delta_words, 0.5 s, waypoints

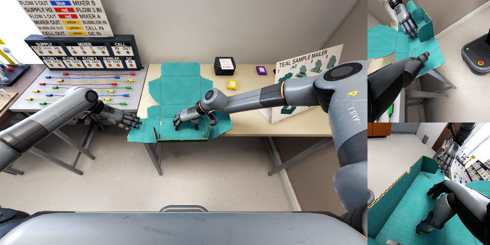R 15 603 395, -2 100 0, -100 -2 7, 84, tips 17 -3 124, 28 97 125, 6 97 125, -17 97 121. L -324 597 388, -17 99 -5, -97 -17 -20, 27, tips 59 -103 74, 33 -141 99, 6 -153 101, -22 -145 97. Base. Head 0 55. Camera 1481, 0 82 58, 100 0 0

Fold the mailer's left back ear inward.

R right 1 down 15 tipnear 1 close 15t499511501i500500501m500504501r500500500 L right 16 down 8 away 93 ccw 4 open 1t499500500i500498497m500500500r500500499 B500500500 E501500
